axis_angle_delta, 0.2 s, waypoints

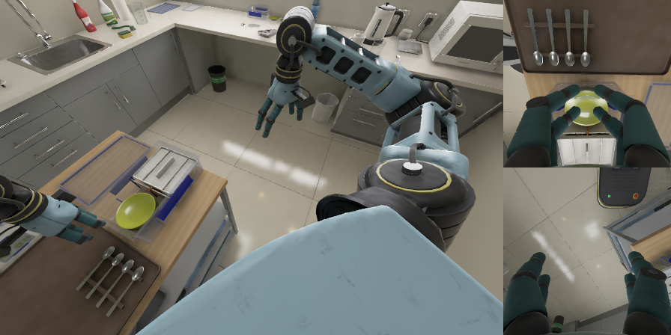R 399 -331 231, 0 0 -100, 0 100 0, 112, tips 19 -66 131, 19 66 131, -19 66 131, -19 -66 131. L 432 242 141, 1 -1 -100, 86 51 0, 19, tips 19 17 131, 19 -18 131, -19 -18 131, -19 17 131. Base. Camera 113 -39 577, 46 -31 -83, -55 -83 0

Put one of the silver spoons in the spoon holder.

right position: 0.0 0.0 0.0; rotation: -0.99 -0.10 0.05 0.1; ring: 0.0 0.0 0.0
left position: -4.1 6.4 -2.9; rotation: 0.44 0.84 -0.32 0.6; gripper: 1.9; thumb: 0.0 0.0 0.0; index: 0.0 0.0 0.0; middle: 0.0 -0.1 -0.1; ring: 0.0 0.1 0.0
base: 0.0 0.0 0.0
